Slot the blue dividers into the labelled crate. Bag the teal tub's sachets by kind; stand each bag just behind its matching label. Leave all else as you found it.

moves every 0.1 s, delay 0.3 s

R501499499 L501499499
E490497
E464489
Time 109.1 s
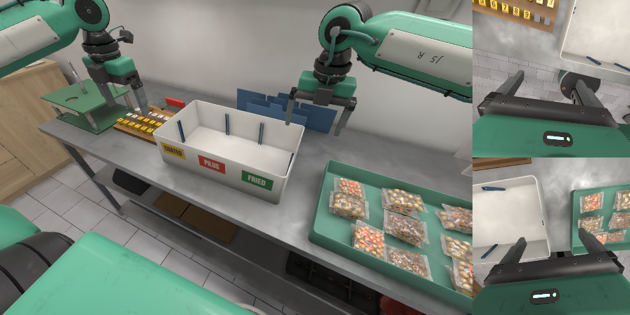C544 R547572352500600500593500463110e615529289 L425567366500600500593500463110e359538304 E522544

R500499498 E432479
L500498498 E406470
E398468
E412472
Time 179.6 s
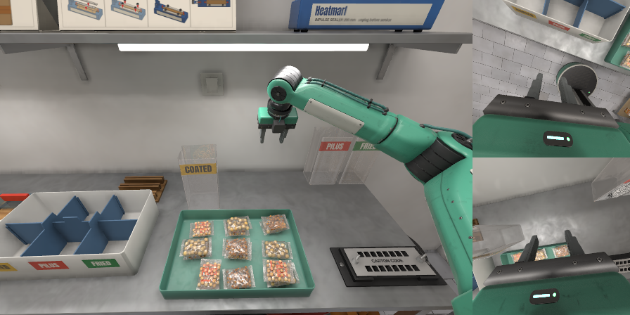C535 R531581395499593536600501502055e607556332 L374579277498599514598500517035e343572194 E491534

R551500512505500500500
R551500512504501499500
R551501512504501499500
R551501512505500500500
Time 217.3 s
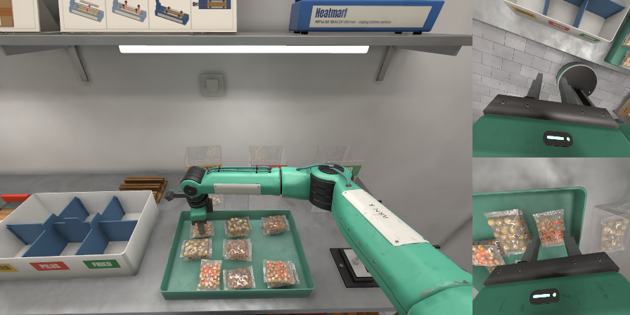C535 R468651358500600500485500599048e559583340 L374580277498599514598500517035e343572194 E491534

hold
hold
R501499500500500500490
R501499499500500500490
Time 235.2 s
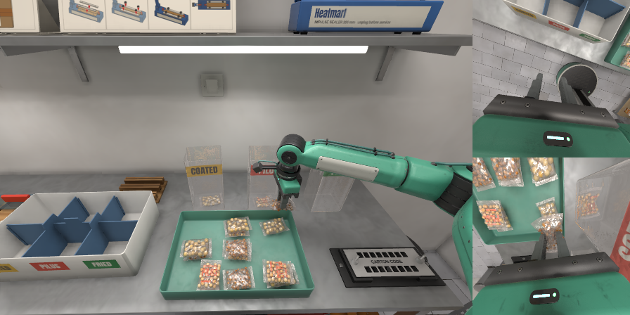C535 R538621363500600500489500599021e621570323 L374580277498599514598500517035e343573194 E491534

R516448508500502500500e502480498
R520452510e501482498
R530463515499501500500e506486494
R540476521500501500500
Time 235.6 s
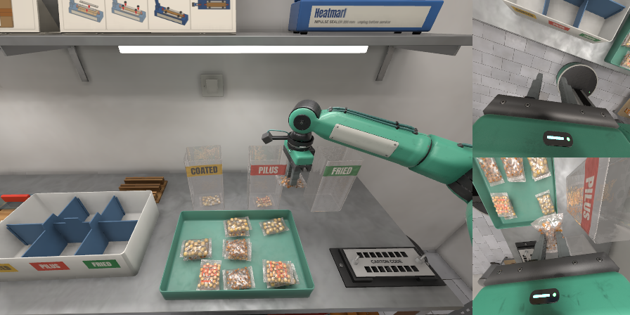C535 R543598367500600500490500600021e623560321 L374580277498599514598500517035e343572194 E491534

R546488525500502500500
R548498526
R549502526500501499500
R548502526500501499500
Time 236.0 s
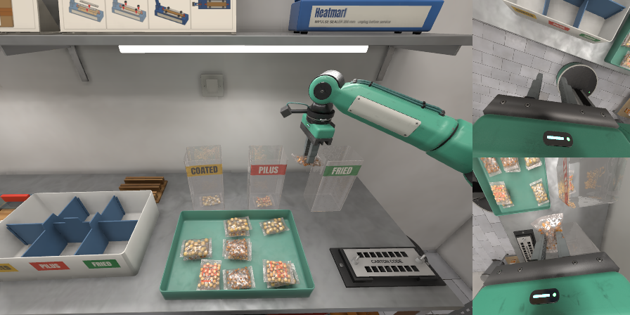C535 R557584375500600500492500600021e626554319 L374580277498599514598500517035e343572194 E491534

R548502525e505498495
R546501525501501500500
R540501521501502500500
R530501516
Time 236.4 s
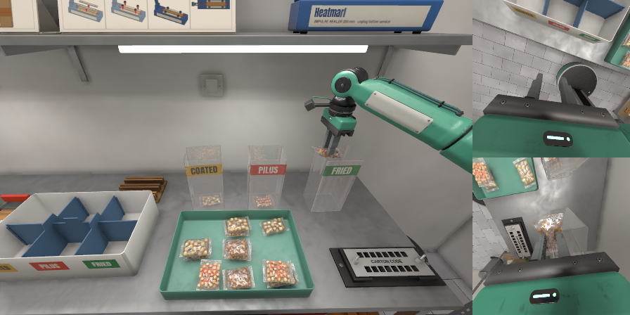C535 R577585386500600499494501600021e630555315 L374580277498599514598500517035e343572194 E491534

R516500508
R505499502
hold
hold
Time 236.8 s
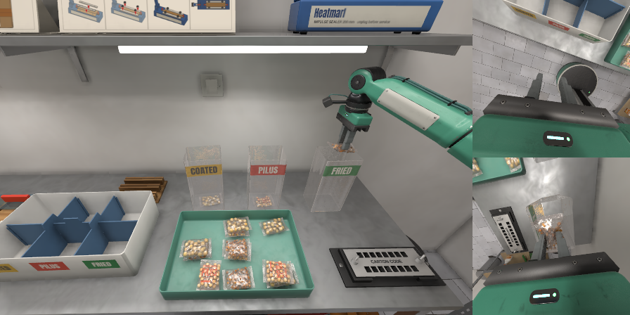C535 R592586395499600499496501600021e631555314 L374580277498599514598500517035e343573194 E491534

R500508501
R500518502500499499500
R500529501
R500535500
R501537499e503513497
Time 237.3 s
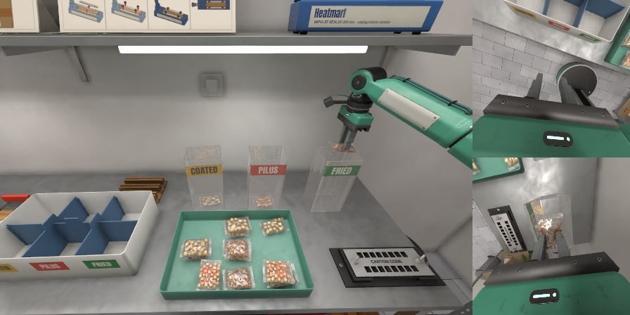C535 R592587396500600500496500600021e631555314 L374580277498599514598500517035e343573194 E491534

R501535498e503510497
R500527498
R500518499501500501527
R500508499
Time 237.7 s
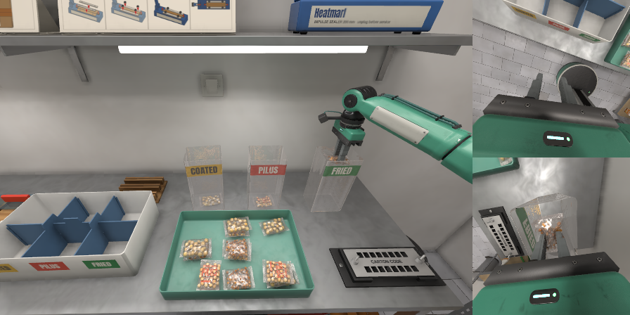C535 R592601396501600500495500600021e632560313 L374580277498599514598500517035e343573194 E491534

R500502499500500500500
hold
hold
hold
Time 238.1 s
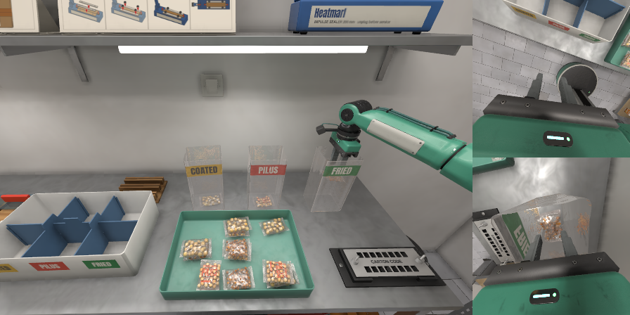C535 R592610396500600500495500600048e633563312 L374580277498599514598500517035e343573194 E491534

R500496499
R500480499
R500462499
R499453498
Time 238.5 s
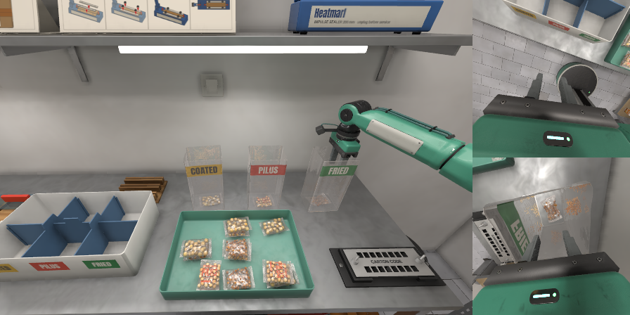C535 R592610396500600500495500600048e633563313 L374580277498599514598500517035e343573194 E491534

R496455497e494482505
R483465492
R468476486
R457489482500499500500
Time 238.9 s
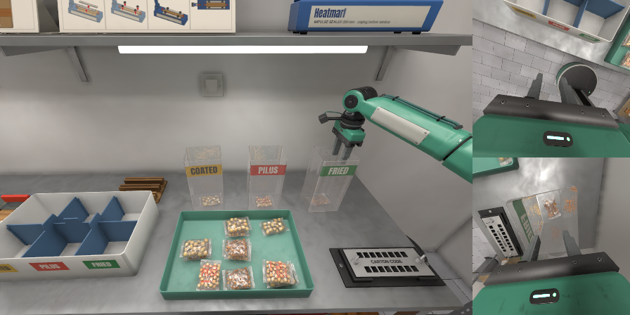C535 R592597396500600500495500600048e632559314 L374580277498599514598500517035e343573194 E491534

R452497480
R452500479
R452500479e488499511
R452500479500499500500e486497512
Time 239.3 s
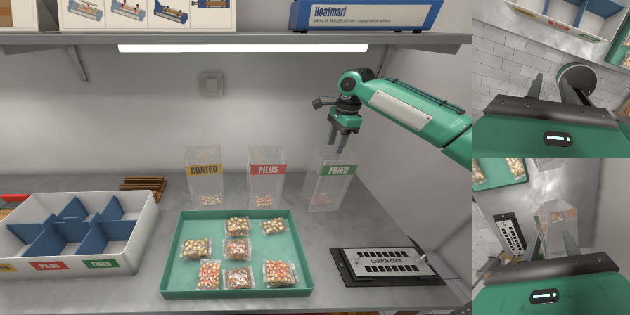C535 R580586391500600500495500600048e629554316 L374579277498599514598500517035e343572195 E491534

R451500479e484497513
R452501479e482499514
R452501479500499501500
R453507479
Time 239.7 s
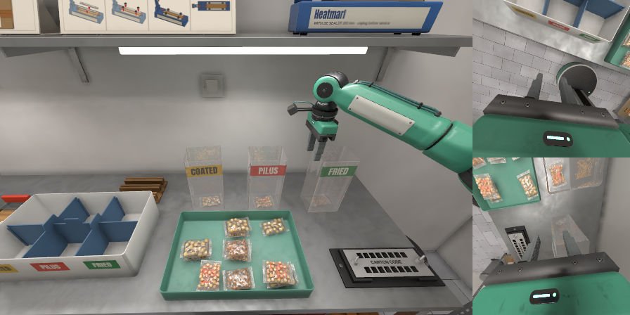C535 R559588382501600500494500600048e624555320 L374581277498599514598500517035e343573194 E491534

R455515480
R460525483
R465533485e480511512
R468537486500499501500
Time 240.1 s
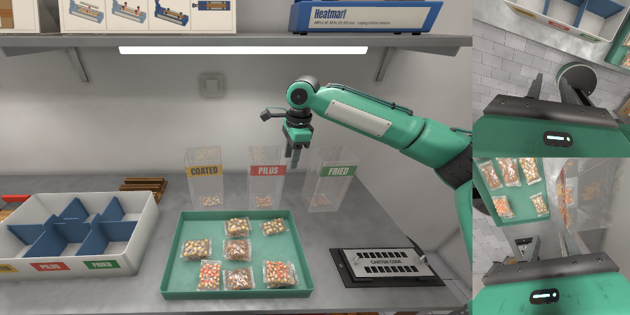C535 R539589373501600501493499600048e616555326 L374581277498599514598500517035e343573194 E491534

R470539486
R472540486
R472541487
R471541487500499500500
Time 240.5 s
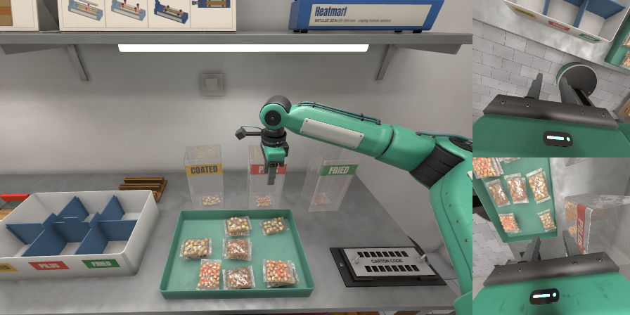C535 R522601367500600500492500600048e608559331 L374579277498599514598500517035e343572195 E491534

R472540487
R476535489e480516506
R481528491
R489517494
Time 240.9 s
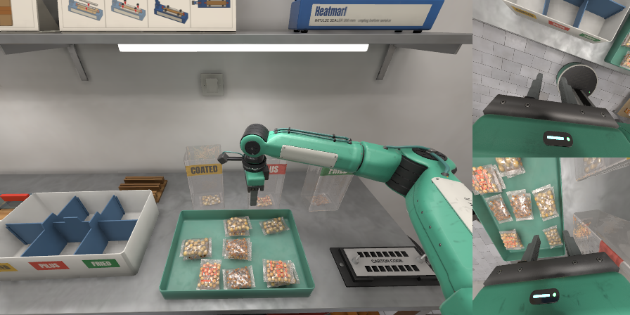C535 R510619361501600500492500600048e599568335 L374579277498599514598500517035e343572195 E491534

R495508496
R499501498
hold
R501499499
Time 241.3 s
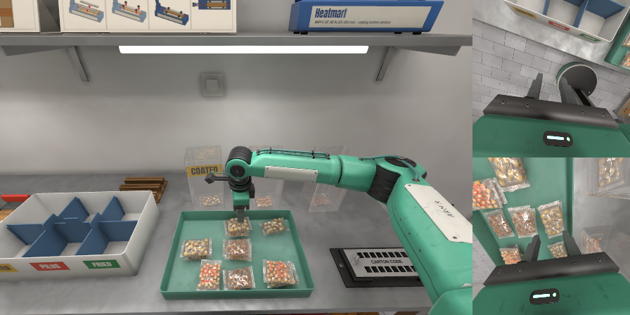C535 R501632357501600500491500600048e592574337 L374580277498599514598500517035e343573194 E491534

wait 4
R502500499
hold
hold
hold
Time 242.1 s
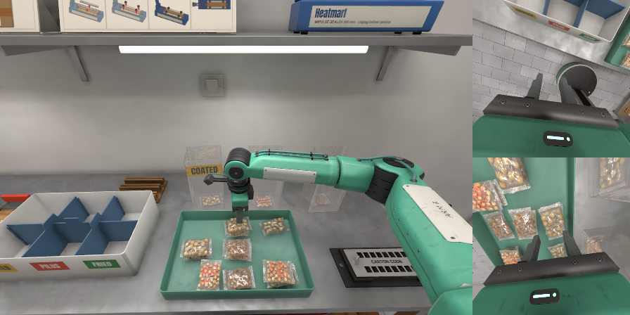C535 R501633357501600500491500600048e591575337 L374580277498599514598500517035e343572194 E491534

R500512502500495501500
R500524505500492501500
R500529504500493500500
R500526502
R500523499
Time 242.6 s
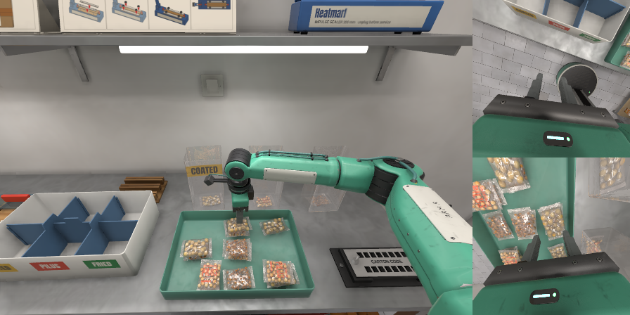C535 R501635358500600500488500599048e592576337 L374580277498599514598500517035e343572194 E491534

R501518499
R501510499
hold
hold
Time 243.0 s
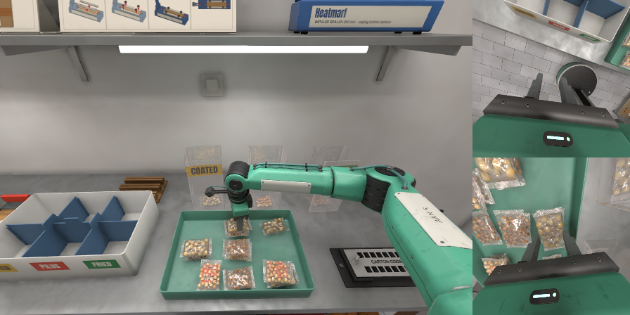C535 R500646359500600500482500598048e590582336 L374580277498599514598500517035e343572194 E491534

R501500499500499500490
R501500499500499500490
R501499499500500500490
R501499499500500500490
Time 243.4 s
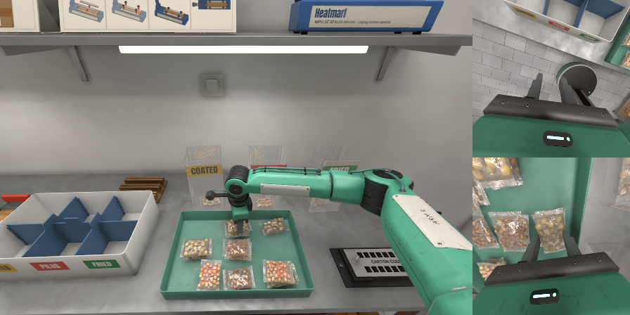C535 R500649359500600500482500598048e590583336 L374580277498599514598500517035e343572194 E491534

R501499500500500501490
R501500500500500501490
R501500499500500500490
hold
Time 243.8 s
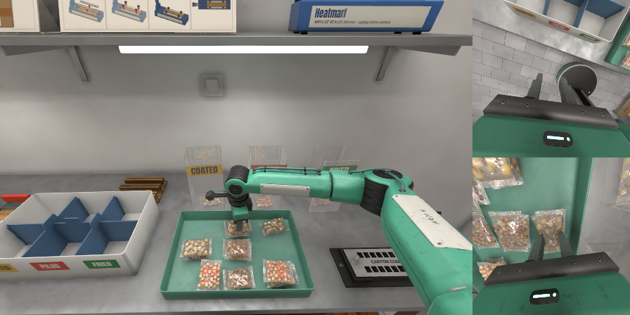C535 R500649359501600500482500598029e590583336 L374580277498599514598500517035e343572194 E491534

hold
hold
R501497499
R501486499500500500503
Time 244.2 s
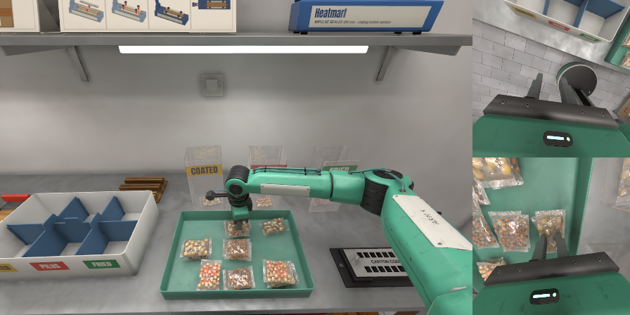C535 R500649359500600500482500598019e590583336 L374580277498599514598500517035e343572194 E491534

R501474500e501485503
R500464501e500480504
R499460502500501500497e498480504
R496455504e493480505
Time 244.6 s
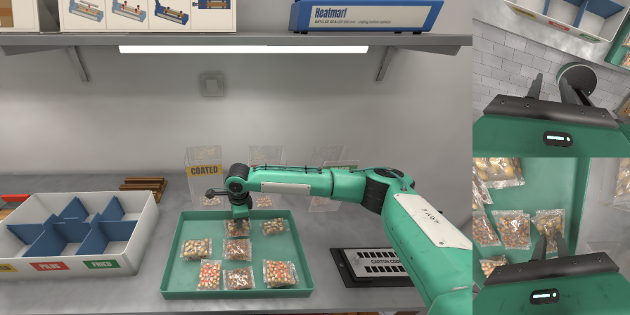C535 R500646359500600500482500598022e590582336 L374580277498599514598500517035e343572194 E491534

R493451507500501500500e490476506
R491449509500501500500
R491449510
R491449509500501500500
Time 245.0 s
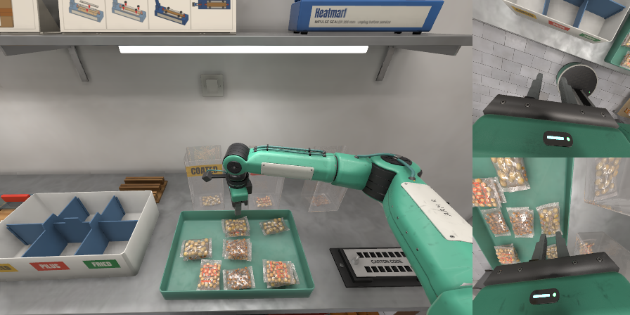C535 R499628360500600500483500598019e590573338 L374580277498599514598500517035e343572194 E491534

R492449509500502500503
R491449511500502500500
R488452513e479473503
R481460519500501500500e469475504
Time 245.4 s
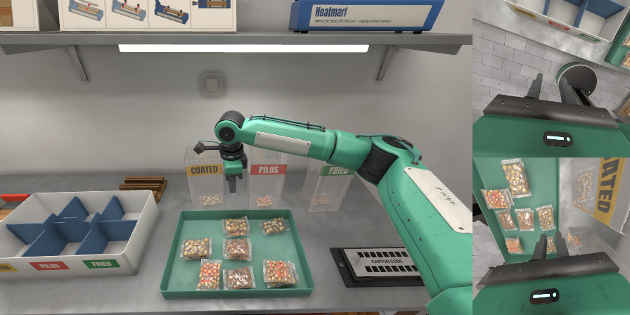C535 R495606364500600500484500599019e585562340 L374580277498599514598500517035e343572194 E491534

R474470526500502500500e460481504
R468484532501502500500e454490503
R466495536501502500500e449494501
R465501537e445496498
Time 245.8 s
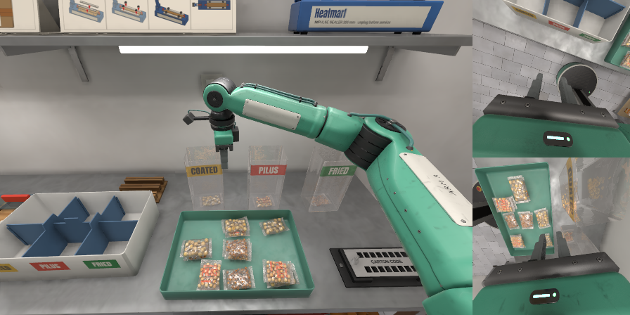C535 R487588372500600499486501599022e575552341 L374580277498599514598500517035e343573194 E491534

R466502535501501500500e441497495
R472503529e446499493
R479502522e455497491
R490501512e473499494
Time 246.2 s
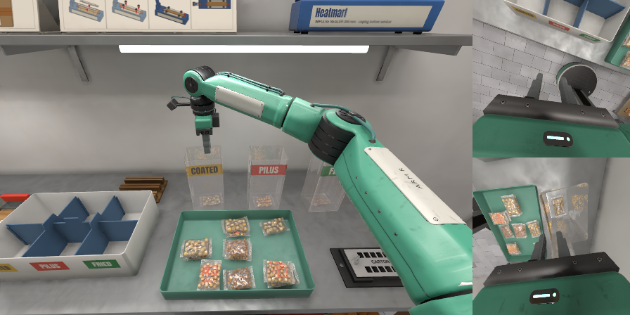C535 R472585387500600499489501599022e554548341 L374580277498599514598500517035e343572194 E491534

R498500504
R502500500501501501500
hold
hold
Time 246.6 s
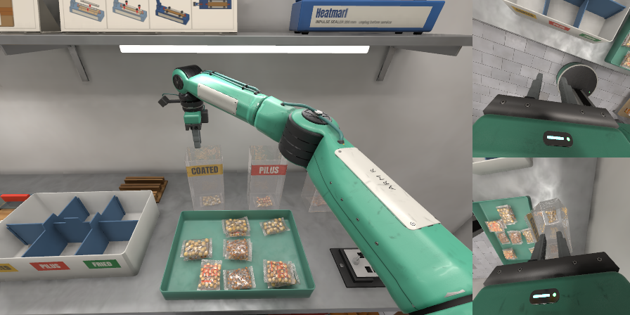C535 R464586394501600499489501599022e537547338 L374580276498599514598500517035e344572194 E491534

R501500499
hold
R501500499
hold
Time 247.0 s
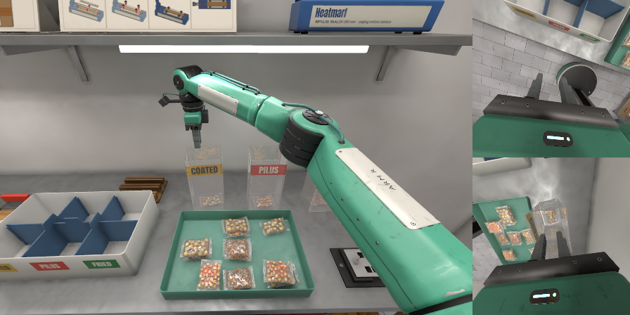C535 R464586395500600500490500599022e537547338 L374580276498599514598500517035e343572194 E491534

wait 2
R503507499500499500500
R504517499
R504529499
R502535499
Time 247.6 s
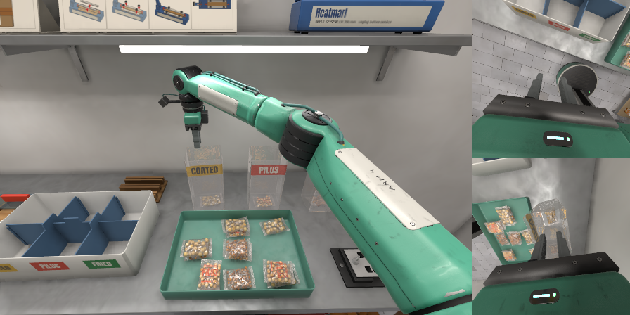C535 R464586395500600500490500599022e537547338 L374580276498599514598500517035e343572194 E491534

R501538499
R501534499e500518501
R502526499e498512501
R502518499500499500526
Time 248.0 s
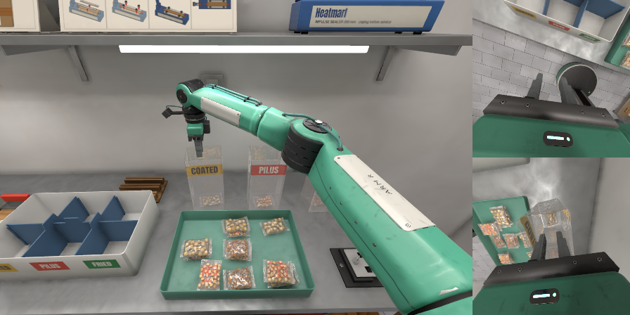C535 R465597395500600500489500599022e539554339 L374580277498599514598500517035e343572194 E491534

R501508498
hold
R501499499
hold
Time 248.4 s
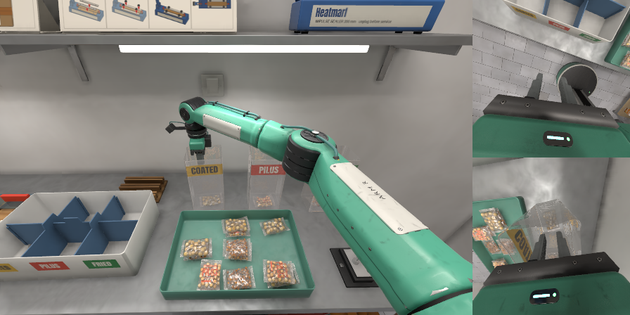C535 R465609395500600500489500599023e540560340 L374580276498599514598500517035e343572194 E491534

hold
R501496499
R501479499
R501460498
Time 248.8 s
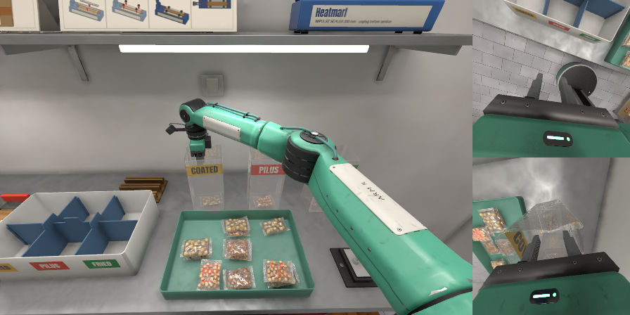C535 R465610395500600500488500599048e540560340 L374580276498599514598500517035e343572194 E491534

R502450496
R502453491e498474497
R502466476
R503481458
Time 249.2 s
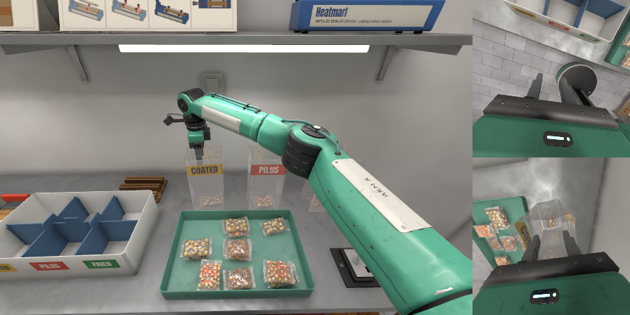C535 R465599395500600500488500599048e539556339 L374580276498599514598500517035e343572194 E491534

R504494448
R504503445500499500500
R502515446e521510503
R502526450
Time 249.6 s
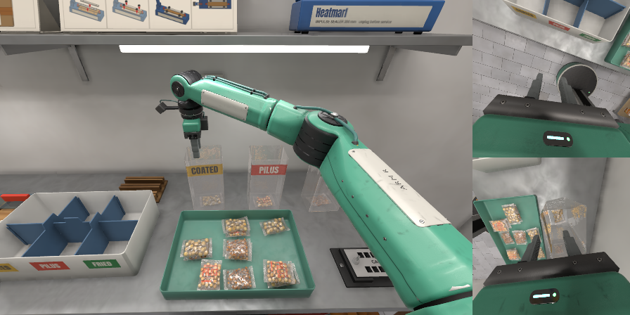C535 R465587382500600500488500599048e546549340 L374580277498599514598500517035e343572194 E491534

R502537457499499500500
R502543464
R502547468499499500500
R502547469e505525500
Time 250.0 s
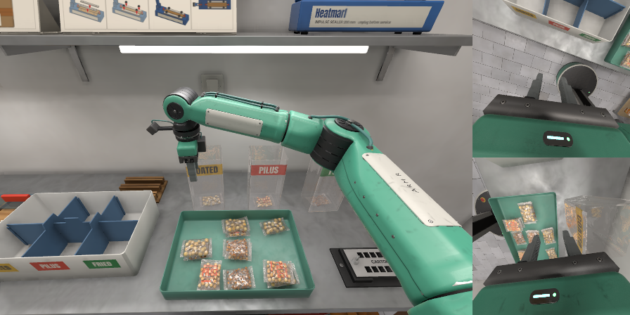C535 R466595361500600501487499599048e556553342 L374580277498599514598500517035e343572194 E491534

R502546469e505525499
R502545469500499501500e503524499
R502541472
R502533477499499500500
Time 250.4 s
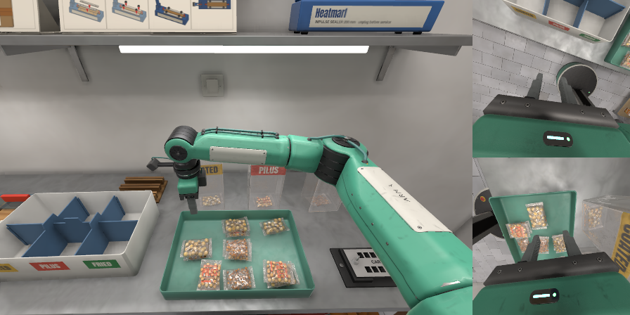C535 R467615348501600501486500599048e559564342 L374580277498599514598500517035e343573194 E491534

R501519486
R501509493
R501502497
hold
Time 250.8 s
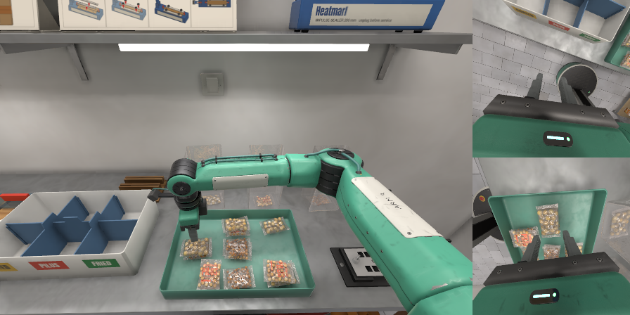C535 R467631337500600500485500599048e560572342 L374579277498599514598500517035e343572195 E491534

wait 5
R502499499
hold
hold
hold
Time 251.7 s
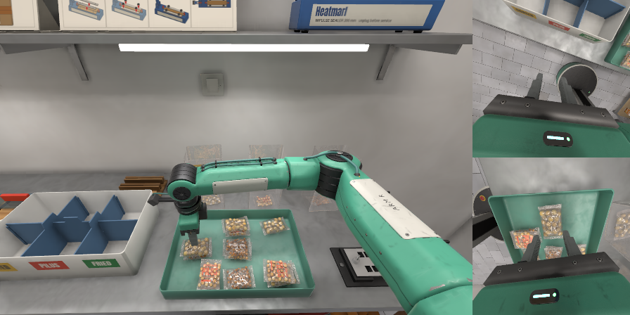C535 R467632337500600500485500599048e560574342 L374579277498599514598500517035e343572195 E491534

R499513500501503500500
R498527501501506500500
R499532500
R500528500500502501500
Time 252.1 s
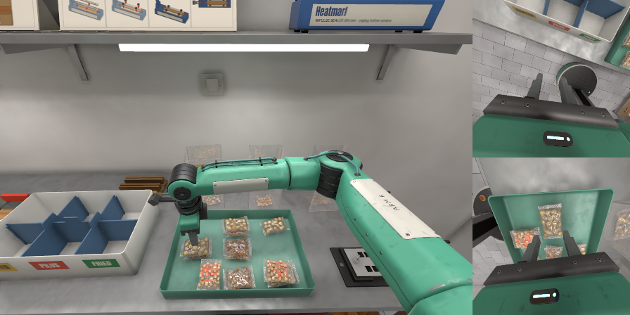C535 R468632337500600500485500599048e560574342 L374579277498599514598500517035e343572195 E491534

R501524499
R501521499500500500500
R501512499
hold
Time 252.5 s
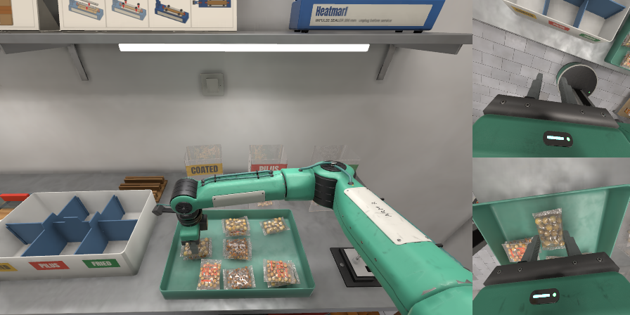C535 R467645337500600500491500600048e559581340 L374579277498599514598500517035e343572195 E491534

hold
R501499499500500500490
R501499499500500500490
R501500500500500500490
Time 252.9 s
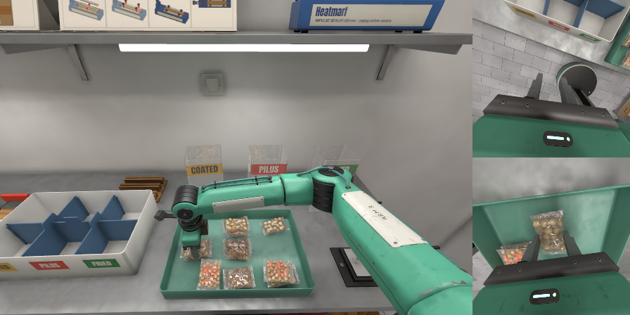C535 R467650337500600500491500600048e559584340 L374579277498599514598500517035e343572195 E491534

R501500500500500500490
R501500499500500500490
R501499499500500501490
hold
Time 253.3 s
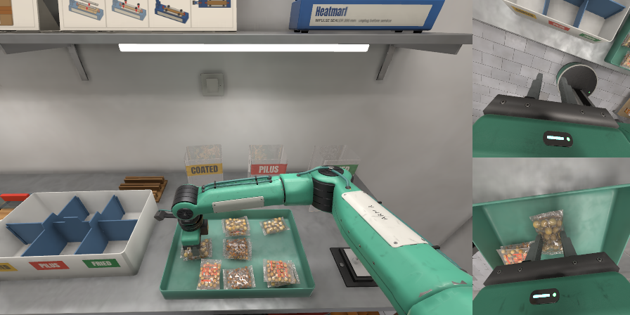C535 R467650337500600500491500600029e559584340 L374579277498599514598500517035e343572195 E491534

hold
hold
hold
R501498499
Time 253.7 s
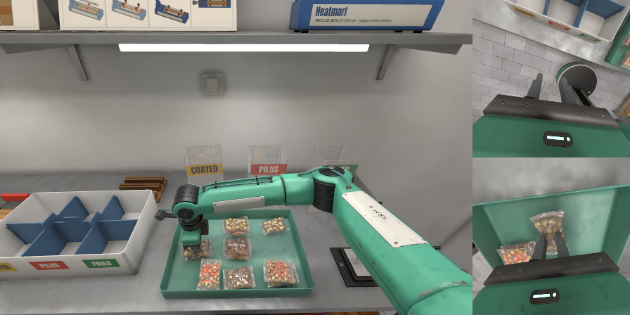C535 R467650337500600500491500600019e559584340 L374579277498599514598500517035e343572195 E491534

R501487499
R501473500e499483503
R501464502501500500503
R501460505
R501457512500500500497
R501454520
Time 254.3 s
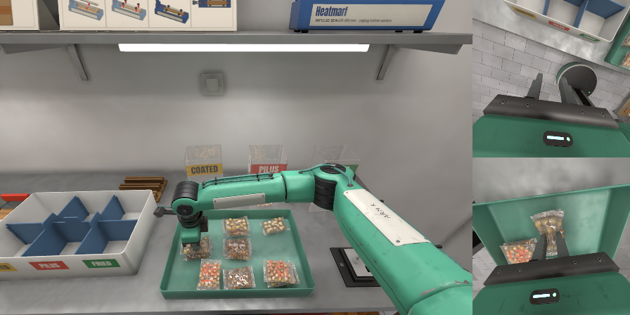C535 R467645337500600500491500600019e560581340 L374580277498599514598500517035e343572195 E491534

R500453523
R500452524500500500508
R501453524e494472501 Le500499502
R501453524500499499500e494471500
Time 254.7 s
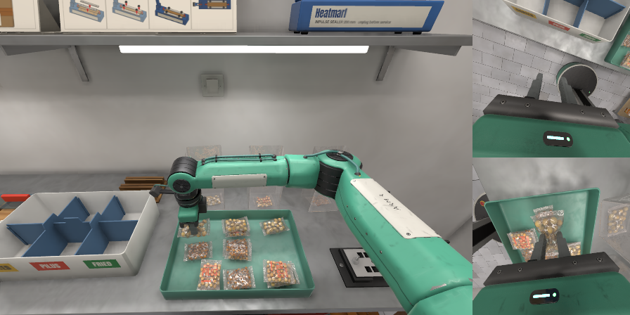C535 R467627342500600500491500600022e560572342 L374580277498599514598500517035e343572194 E491534

R500453524e493474499
R500454525e490477499
R501456528e490477498
R501461532e487478497
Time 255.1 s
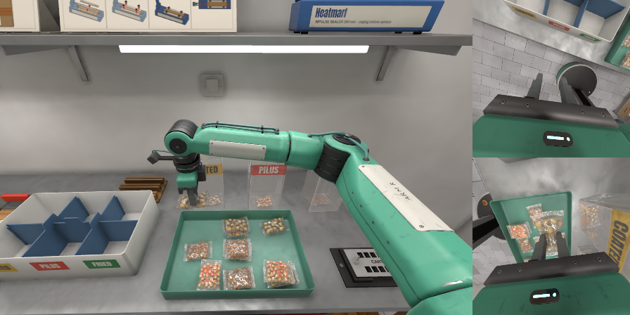C535 R466607353500600500490500600020e558560342 L374580277498599514598500517035e343572195 E491534

R501473540e482486497
R500483547e477490497
R500495550e474494496
R501500549501499500500
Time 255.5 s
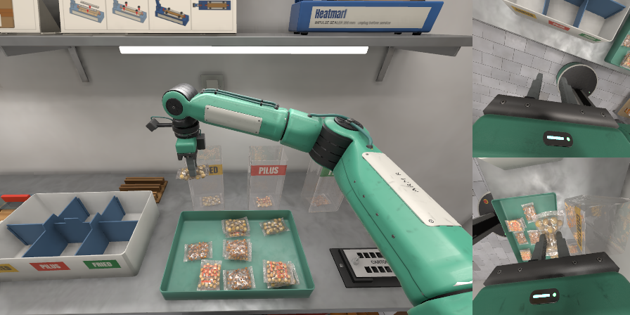C535 R466589365500600500490500599020e554551342 L374580277498599514598500517035e343573194 E491534

R501503541
R501502531
R501501517
hold
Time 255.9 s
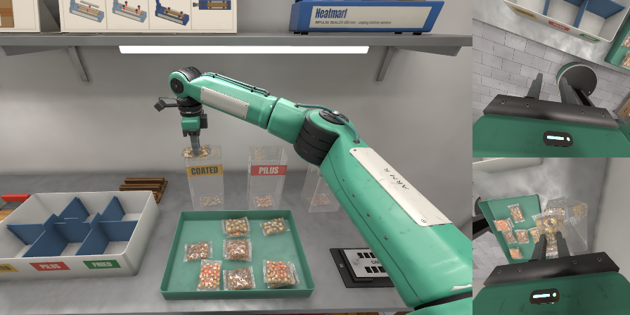C535 R465585386500600499489501599020e544548340 L374580277498599514598500517035e343573194 E491534

hold
R502500499
hold
hold
